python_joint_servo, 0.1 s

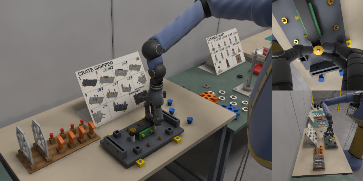R joints 73 55 -100 122 -74 -21 -152, 550 -288 91, 1 0 -100, 60 -80 0, 20, tips 0 -22 159, 15 20 160, -15 21 160. Torso joints 918. Base. Camera 273 826 919, 27 -82 -50, -95 -32 1
arm.servo_j([1.282, 0.955, -1.749, 2.134, -1.299, -0.373, -2.646])
arm.gripper.move(0.020)
arm.move_thumb(0.000, -0.022, 0.159)
arm.move_index(0.015, 0.020, 0.160)
arm.move_middle(-0.015, 0.021, 0.160)
torso.move(0.918)
base.move(0.000, 0.000, 0.000)

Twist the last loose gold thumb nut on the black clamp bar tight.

arm.servo_j([1.283, 0.956, -1.750, 2.135, -1.298, -0.372, -2.646])
arm.gripper.move(0.017)
arm.move_thumb(0.000, -0.025, 0.159)
arm.move_index(0.015, 0.015, 0.160)
arm.move_middle(-0.015, 0.017, 0.161)
base.move(0.000, 0.000, -0.001)
